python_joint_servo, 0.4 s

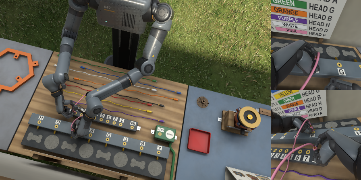R joints 13 20 -10 97 45 -60 40, 620 -144 60, -1 74 -67, 98 -13 -16, 1, tips 17 34 107, 25 57 110, 6 45 63, -14 43 56. L joints 52 6 -51 56 21 -43 95, 726 -113 75, 11 -65 -75, -94 -32 14, 2, tips 17 -33 108, 25 -57 109, 6 -45 63, -14 -43 56. Torso joints 722. Base. Camera 877 175 1236, -38 0 -92, -22 97 9
right.servo_j([0.225, 0.347, -0.172, 1.695, 0.788, -1.039, 0.701])
right.gripper.move(0.001)
right.move_thumb(0.017, 0.034, 0.107)
right.move_index(0.025, 0.057, 0.110)
right.move_middle(0.006, 0.045, 0.063)
right.move_ring(-0.014, 0.043, 0.056)
left.servo_j([0.900, 0.111, -0.882, 0.977, 0.362, -0.751, 1.656])
left.gripper.move(0.002)
left.move_thumb(0.017, -0.033, 0.108)
left.move_index(0.025, -0.057, 0.109)
left.move_middle(0.006, -0.045, 0.063)
left.move_ring(-0.014, -0.043, 0.056)
torso.move(0.722)
base.move(0.000, 0.000, 0.000)

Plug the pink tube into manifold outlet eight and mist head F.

right.servo_j([0.224, 0.343, -0.173, 1.680, 0.793, -1.027, 0.691])
right.gripper.move(0.000)
right.move_thumb(0.019, 0.041, 0.104)
right.move_index(0.024, 0.049, 0.105)
right.move_ring(-0.013, 0.042, 0.056)
left.servo_j([0.902, 0.099, -0.886, 0.948, 0.359, -0.730, 1.655])
left.gripper.move(0.001)
left.move_thumb(0.019, -0.039, 0.105)
left.move_index(0.024, -0.049, 0.104)
left.move_middle(0.006, -0.045, 0.064)
left.move_ring(-0.013, -0.043, 0.056)
